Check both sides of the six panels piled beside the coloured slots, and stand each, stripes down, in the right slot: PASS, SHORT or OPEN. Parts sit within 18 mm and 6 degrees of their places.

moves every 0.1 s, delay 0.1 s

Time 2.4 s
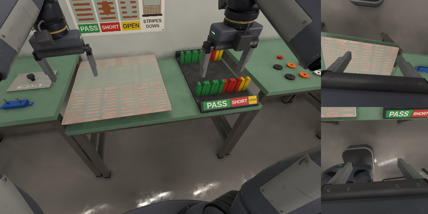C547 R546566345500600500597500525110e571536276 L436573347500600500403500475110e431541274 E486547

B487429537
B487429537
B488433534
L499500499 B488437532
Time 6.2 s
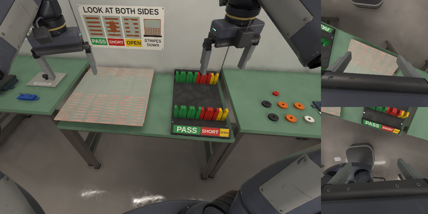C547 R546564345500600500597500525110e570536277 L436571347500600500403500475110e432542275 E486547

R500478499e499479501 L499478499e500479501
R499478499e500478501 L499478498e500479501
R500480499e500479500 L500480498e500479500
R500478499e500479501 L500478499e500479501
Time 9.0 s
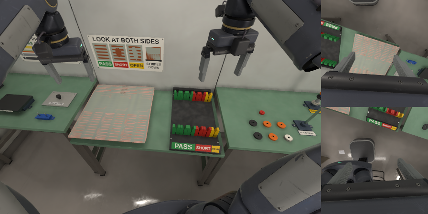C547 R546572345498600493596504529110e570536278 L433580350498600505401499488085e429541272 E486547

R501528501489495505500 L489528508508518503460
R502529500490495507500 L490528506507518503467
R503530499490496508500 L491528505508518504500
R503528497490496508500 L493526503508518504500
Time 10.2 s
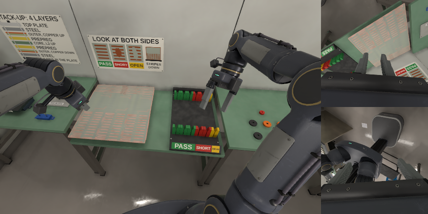C547 R549607343467581452580551531110e570541294 L426614355498592538424474560030e419539257 E486547

R503520493494502512500 L499526501507518506500
R503520492495502512500 L499528501507518506500
R503519492495502513500 L499528502507517506500
R503518492496503513500 L500529503507518506500
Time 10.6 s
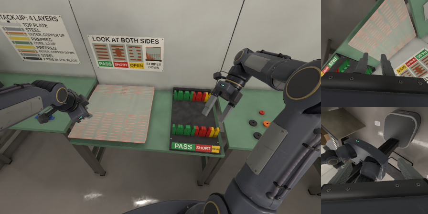C547 R551617340450568446569569523110e574545300 L425628356502588548447460575030e416540258 E486547

R503517492496504513500 L500530505508518505500
R502516492497505512500 L500531505509518505500
R502515493497505512500 L500532506509517505500
R502514493498505512500 L500534506509517504500
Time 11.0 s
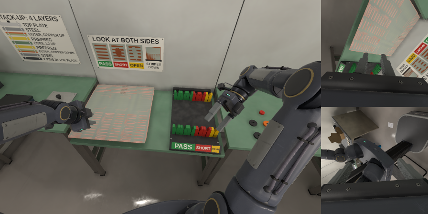C547 R552623338437556446558580516110e576548303 L425639358508583556469449580030e412543262 E486547

R502514493498506512500 L500537508510517503500
R502512493499507511500 L499538508512516502500
R502512493499507512500 L499541508513516502500
R502511493500508512500 L498543509515514501500
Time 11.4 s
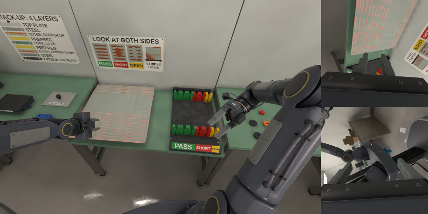C547 R553629335424543452544589509110e581552306 L425655362519574565490436576030e401554270 E486547

R502511494500508511500 L497544509516512500500
R503510495500508510500 L495545507518509499500
R503510495500509510500 L493546505519506498500
R503509495501510510500 L493543503520503498500e472568506
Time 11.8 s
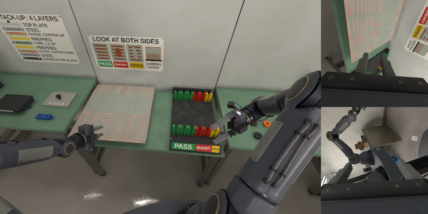C547 R554634333413529461530595504110e586557308 L424674366530557576501420559030e385576277 E486547

R504508495501510510500 L492540500520500499500e477569501
R504508495501510509500 L491536497520497500500
R504507496501510508500 L490530496519495500500
R504506497501509507500 L490527494519492500500
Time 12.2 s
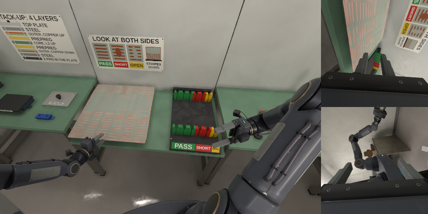C547 R555637332405517475517599502110e591561308 L421690366530533590500406534030e375604278 E486547

R503505497501508506500 L489525493518490500500
R502504497501506505500 L489525493517489501500
R502503498501505504500 L489527495516488502500
L491531505512490502500
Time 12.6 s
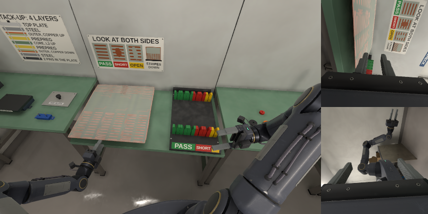C547 R557639331401508486508600502110e596565308 L416703364514506599499400506030e375635274 E486547

L492534516507493501500
L495530520
L497522518
L499511510
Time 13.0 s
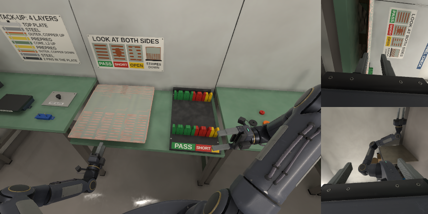C547 R557640331401508487507600502110e596565308 L413715371508500600500400500030e383650278 E486547

Le502505498
hold
hold
L499499500
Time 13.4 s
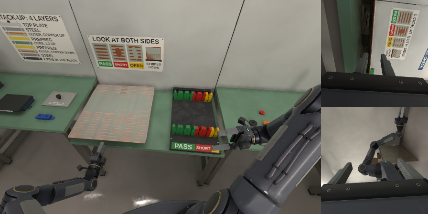C547 R557640331401508487507600502110e596566308 L413717371508500600500400500030e383651278 E486547

L499499500
R500499498
hold
hold
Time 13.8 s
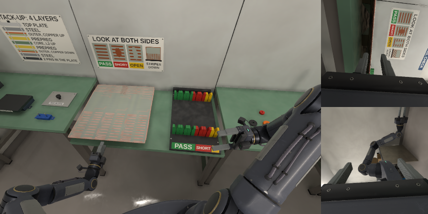C547 R557640331401508487507600502110e596566308 L413717372508500600500400500030e383651278 E486547

hold
L501499505
L501499511
L502499517
L502499520
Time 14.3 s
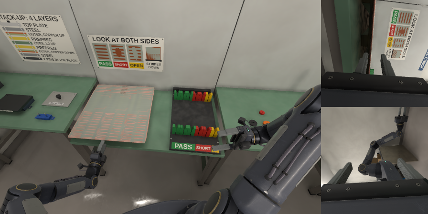C547 R557640331401508487507600502110e596566308 L413716375508500600499400500030e384651279 E486547

L502499518
L501500513
L500500507
hold
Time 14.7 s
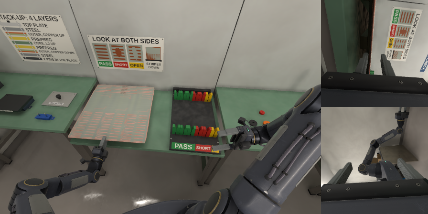C547 R557640331401508487507600502110e596566308 L414717382508500600500400500030e388652284 E486547

hold
L500499499500500501470
hold
L500499499
hold
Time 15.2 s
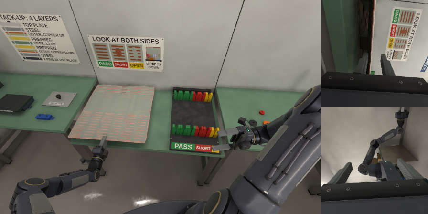C547 R557640331401508487507600502110e596566308 L414717382508500600500400500030e388652284 E486547

hold
hold
hold
hold
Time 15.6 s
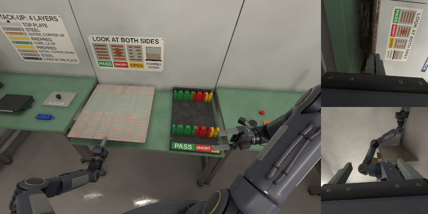C547 R557640331401508487507600502110e596566308 L414717382508501600500400501001e388652284 E486547

L499498498
L499498490
L498498479
L497499469
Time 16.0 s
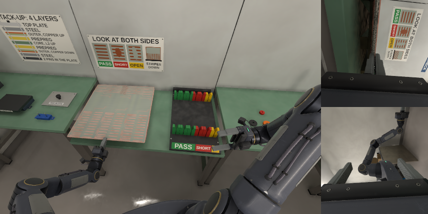C547 R557640331401508487507600502110e596565308 L414717381508501600500400501001e387651283 E486547

L496500464
L497502468
L498503476
L500503487501500500500
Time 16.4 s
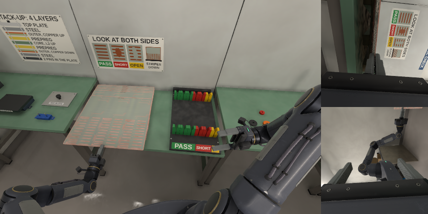C547 R557640331401508487507600502110e596565308 L412717368508501600500400501001e382650277 E486547

hold
hold
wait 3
L500498499
L500497499
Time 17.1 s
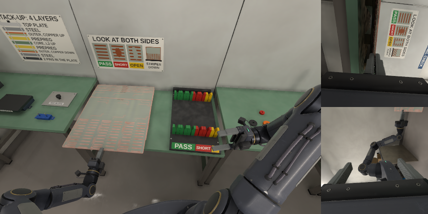C547 R557640331401508487507600502110e596566308 L412719365508500600500400500001e382651275 E486547

hold
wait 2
L500499499501500500521
hold
hold
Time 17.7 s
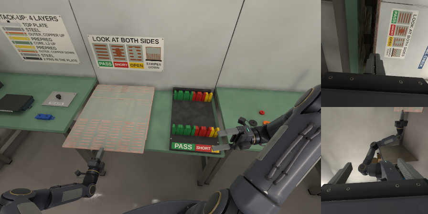C547 R557640331401508487507600502110e596566308 L412718365508500600500400500001e382651275 E486547

L500498499
hold
hold
L500500504
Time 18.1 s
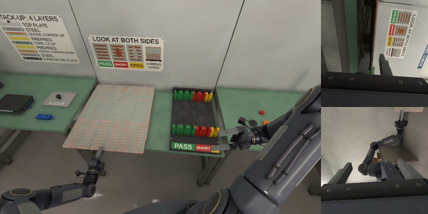C547 R557640331401508487507600502110e596566308 L412718365508500600500400500022e382651275 E486547

L501500512e504503504
L502499522
L502499530
L502499531
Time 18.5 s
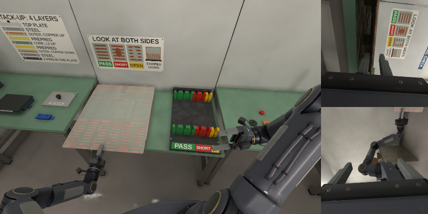C547 R557640331401508487507600502110e596565308 L413718371508500600500400500022e385652279 E486547

L502499525
L501499516
L500499506
hold
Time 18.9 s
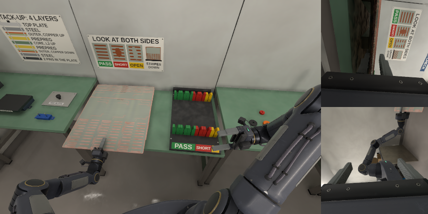C547 R557640331401508487507600502110e596565308 L413718381508500600500400500022e389653284 E486547

hold
L499500499500499500478
hold
L500499499500500500500
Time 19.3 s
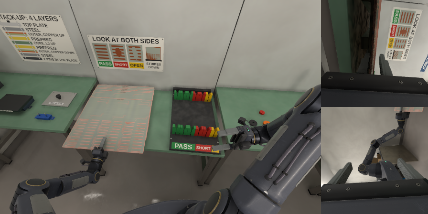C547 R557640331401508487507600502110e596565308 L413718381507500600500400500022e389653284 E486547

hold
hold
hold
L500497499502500500500
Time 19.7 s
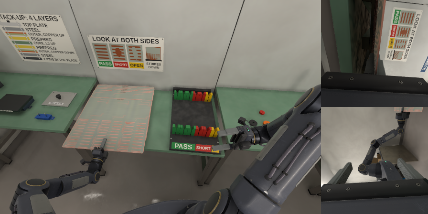C547 R557640331401508487507600502110e596565308 L414718381508500600500400500002e389653283 E486547

L500495498504500500500
L506493495506500499500
L514489491
L521481487
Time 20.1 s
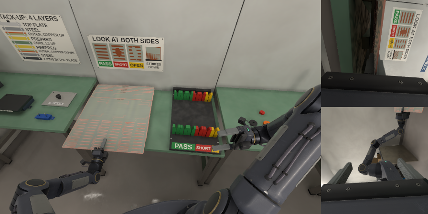C547 R557640331401508487507600502110e596565308 L415718379507500600500400500002e388653283 E486547

L522469483507501500500e491495491
L517455480510501499500
L510446478512502499500
L500446478513506498500
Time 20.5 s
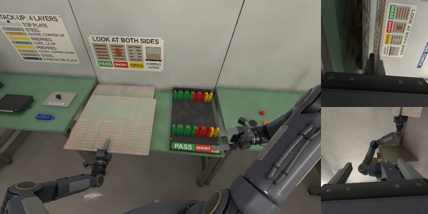C547 R557640331401508487507600502110e596566308 L423705372508495600500400495002e381646278 E486547

L492449477514511498500
L486456477515514498500
L484463479515514497500
L484471482514515496500
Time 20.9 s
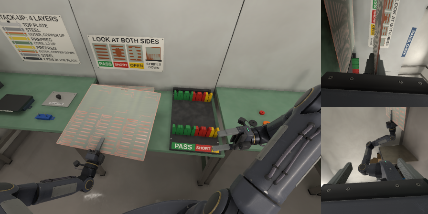C547 R557640331401508487507600502110e596566308 L420687363525481595495402481002e374633274 E486547

L483474485513515495500
L485476488512515495500
L487475490512515494500
L492477492511515494500
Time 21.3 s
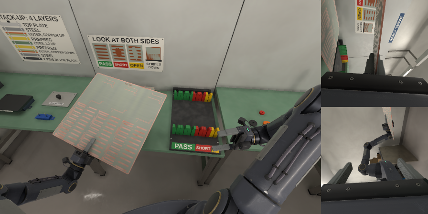C547 R557640331401508487507600502110e596566308 L414677357545466582484406470002e373628273 E486547

L495477493510515493500
L500477495509515492500
L504476497509515491500
L508476498509516491500
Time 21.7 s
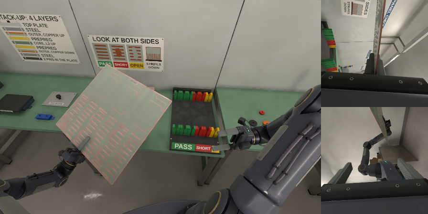C547 R557640331401508487507600502110e596566308 L412670355559456568471410467002e375628276 E486547

L512478499508515491500
L516478500507515491500
L520478501506516490500e512512515
L523478502506516489500e512516512
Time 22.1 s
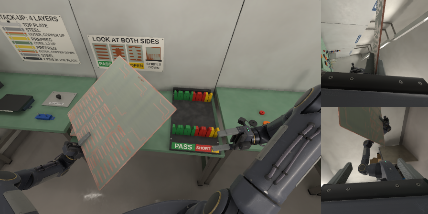C547 R557640331401508487507600502110e596566308 L417662354569445547455417469002e379630282 E486547

L524479502506514489500e511517508
L522481502505511490500e510517507
L517486501503509492500e509512506
L510490500501505494500e505508503
